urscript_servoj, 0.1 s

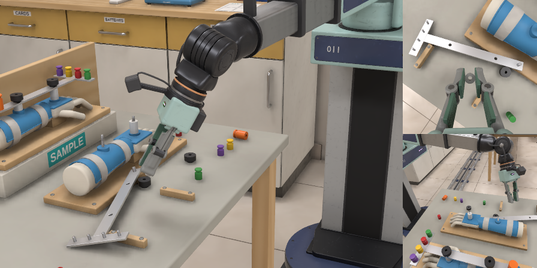R joints 11 87 131 139 -22 -65 -131, 834 -225 73, 30 -40 -86, -81 -59 0, 17. Torso joints 615. Camera 1678 292 516, -84 -41 -37, -43 90 -2
servoj([0.1839, 1.5139, 0.131, 0.139, -0.3872, -1.1427, -2.2879])
rq_move(211)
set_torso([0.615])

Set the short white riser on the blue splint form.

servoj([0.2639, 1.5537, 0.130, 0.137, -0.4041, -1.1919, -2.2602])
rq_move(255)
